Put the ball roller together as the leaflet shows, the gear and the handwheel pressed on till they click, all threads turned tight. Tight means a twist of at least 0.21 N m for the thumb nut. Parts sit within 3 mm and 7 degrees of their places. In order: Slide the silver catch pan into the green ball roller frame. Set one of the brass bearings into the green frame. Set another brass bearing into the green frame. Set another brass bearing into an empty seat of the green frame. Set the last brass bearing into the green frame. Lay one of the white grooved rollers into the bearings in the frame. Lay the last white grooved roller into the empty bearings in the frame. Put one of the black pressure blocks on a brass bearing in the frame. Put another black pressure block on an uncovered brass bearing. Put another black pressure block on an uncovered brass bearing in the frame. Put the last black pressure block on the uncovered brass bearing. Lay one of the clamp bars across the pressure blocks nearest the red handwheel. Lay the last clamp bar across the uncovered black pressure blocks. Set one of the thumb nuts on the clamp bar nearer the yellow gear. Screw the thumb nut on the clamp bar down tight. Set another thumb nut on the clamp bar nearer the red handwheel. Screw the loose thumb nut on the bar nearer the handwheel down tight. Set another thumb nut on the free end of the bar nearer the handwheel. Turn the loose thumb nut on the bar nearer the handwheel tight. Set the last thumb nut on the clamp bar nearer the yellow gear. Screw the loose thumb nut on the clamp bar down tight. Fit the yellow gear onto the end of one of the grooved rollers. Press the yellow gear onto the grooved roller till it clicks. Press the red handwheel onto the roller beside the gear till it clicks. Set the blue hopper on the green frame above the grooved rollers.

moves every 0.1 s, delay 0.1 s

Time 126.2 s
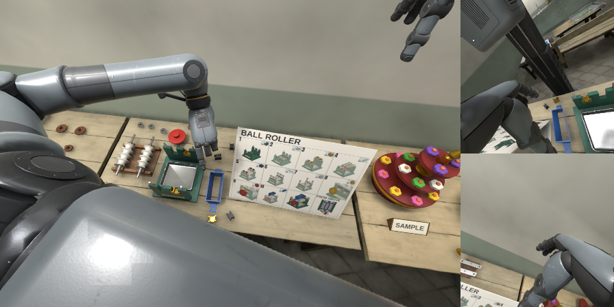C559 R573543333500600500535500594096t517487622i529606623m506607625r482607621e622522247 L481626325500600500470500595071t517513622i529395624m506456576r487460567e401562309 E522560

hold
hold
L499496500
L499490501t500499500i500501500
L498492506500498499500t500497501i500503501
L495499512500495498500t499500500i500501500
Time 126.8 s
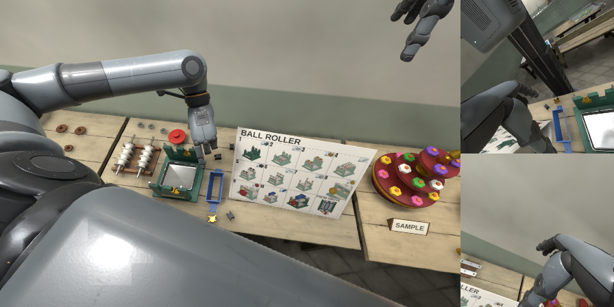C559 R573543333500600500535500594096t517487622i529606623m506607625r482607621e622522247 L480623327501600500468500595068t517511622i529396624m506456575r487460567e400561309 E522560

L492507518501492497500t500497501i500503501
L490514523502489496500t500501500i500503501
L489518526502488496500t500496501i500504501
L489519527502487496500t500496501i500504500
L489519526503487496500t500494501i500504500
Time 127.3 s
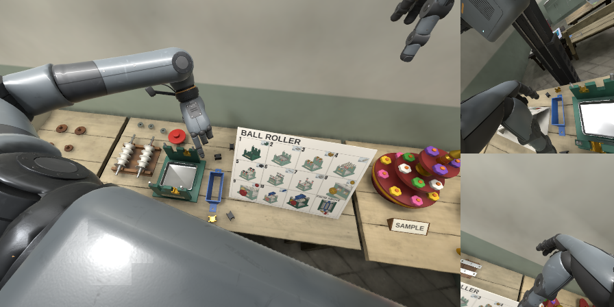C559 R573543333500600500535500594096t517487622i529606623m506607625r482607621e622522247 L475630339507600504450500587064t517509623i528401625m506456575r487460567e398561306 E522560

L489519525503488496500i500503500
L489518526503488496500i500504500
L490518526503487496500t500497500i500504500
L490519525504487496500t500493500i500504500
L490519525504488496500t500502500i500501500
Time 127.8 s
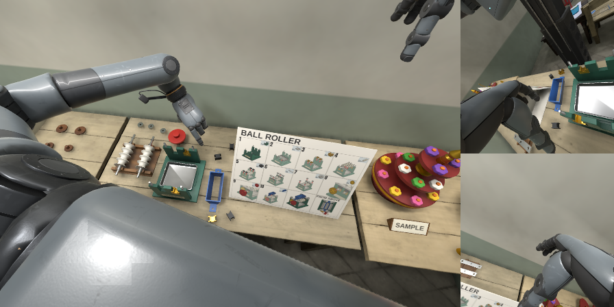C559 R573543333500600500535500594096t517487622i529606623m506607625r482607621e622522247 L469641353512599511431500572053t517501625i528407625m506456575r487460567e397565304 E522560

L489518525504488497500
L489518526504487497500t500499499i500504500
L490518526504487497500t500490500
L490519526504487497500i500505500e503508500
L490519526505488497500t500491500i500504500
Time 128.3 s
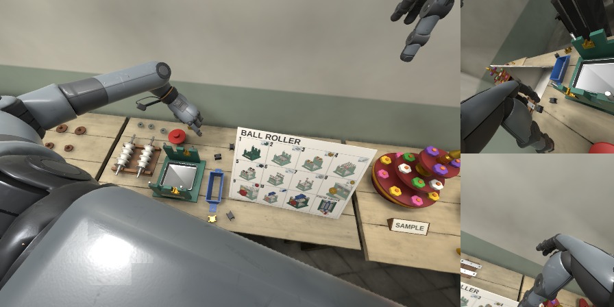C559 R573543333500600500535500594096t517487622i529606623m506607625r482607621e622522247 L463652369514597522414501551045t517496624i527412625m506456575r487460567e398570303 E522560

L490518526505488498500t500498500i500504500
L490519525505487498500t500494500i500504500
L490518525505487498500t500498500i500504500
L490518525505487498500t500492500i500504500
L491518525505488498500t500493500i500504500
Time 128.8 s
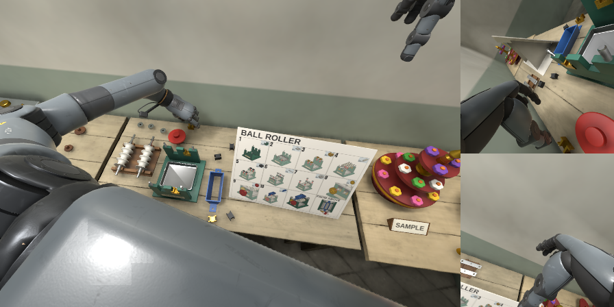C559 R573543333500600500535500594096t517487622i529606623m506607625r482607621e622522247 L457663384511594533404500529035t517489624i527418625m506456575r487460567e402577304 E522560

L492518524505488499500t500493499i500505500
L493517522504489499500t500495499i500505500
L495517514503492500500t500499500i500505500
L497515507502496500500
L499510502502498500500t500493499i499509498m500500498r500500499
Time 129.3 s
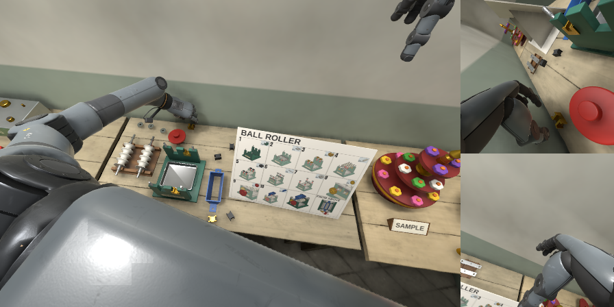C559 R573543333500600500535500594096t517487622i529606623m506607625r482607621e622522247 L453671392506592539401500516027t517484624i526424625m506456575r487460567e408584305 E522560

L500504500t499500500i500501500m500500499r500500501
Lt499500500m500500501r500500501
Lm500500501r500500501
Lt500501500
hold
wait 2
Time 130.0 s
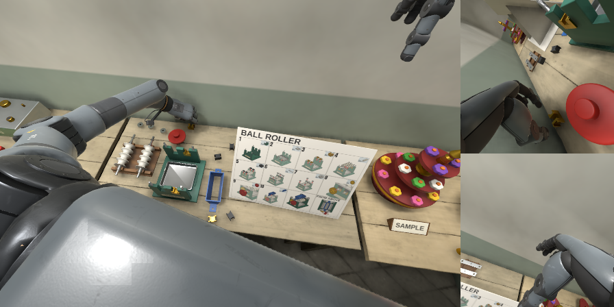C559 R573543333500600500535500594096t517487622i529606623m506607625r482607621e622522247 L453672392506591540401500515025t517483624i526426625m506456575r487460567e408584305 E522560

hold
hold
L499499500
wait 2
L499508499
L499516499499501500500t500497500i500502500
L499519500t501495499i500505499r500500499
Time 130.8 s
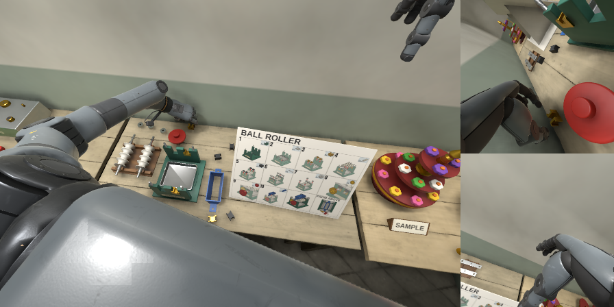C559 R573543333501600500535500594096t517487622i529606623m506607625r482607621e622522247 L453676392506592540401500515025t517482624i526426625m506456575r487460567e410586305 E522560

L500518500t500497500i500503500
L501515500t500498500i500502500
L500510500t500495499i499505499m500500499r500500499
Lt500499500i500501500m500499500r500500501
Lt500495499i499506499m500500499r500500499
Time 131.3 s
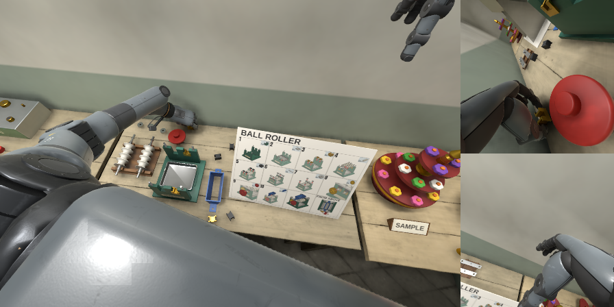C559 R573543333500600500535500594096t517487622i529606623m506607625r482607621e622522247 L453682392506592539401500516017t517477623i525431624m506456574r487460566e415590306 E522560

Lt500500501i500501501m500500501r500500501
Lt500497500i500503500
Lt500497501i500503501
Lt500496500i500505500
Lt500501500i500501500
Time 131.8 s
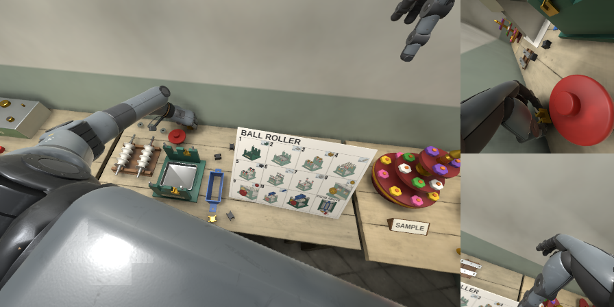C559 R573543333500600500535500594096t517487622i529606623m506607625r482607621e622522247 L453682392506592540401500516012t517474624i525435625m506456575r487460567e415590306 E522560

Lt501497499i500504498m500500499r500500499
Lt501495499i500504498m500500497r500500497
Lt500493499i499506499
Lm500500497r500500497
Li500505499m500500497r500500497
